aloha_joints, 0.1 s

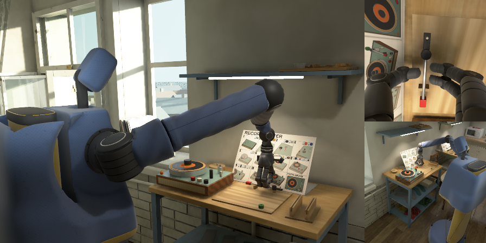R joints 111 22 -125 80 -67 24 -48, 910 -167 34, -1 0 -100, -97 -25 1, 17, tips 0 -21 159, 15 19 160, -15 19 160. Torso joints 604. Base. Camera -401 -1168 623, 61 78 -15, 78 -62 -3
[1.935, 0.381, -2.182, 1.393, -1.167, 0.411, -0.835, 0.11, 0.000, -0.021, 0.159, 0.015, 0.019, 0.160, -0.015, 0.019, 0.160, 0.604, 0.000, 0.000, 0.000]

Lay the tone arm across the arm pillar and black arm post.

[1.922, 0.385, -2.181, 1.399, -1.156, 0.394, -0.830, 0.11, 0.000, -0.021, 0.159, 0.015, 0.019, 0.160, -0.015, 0.019, 0.160, 0.604, 0.000, 0.000, 0.000]
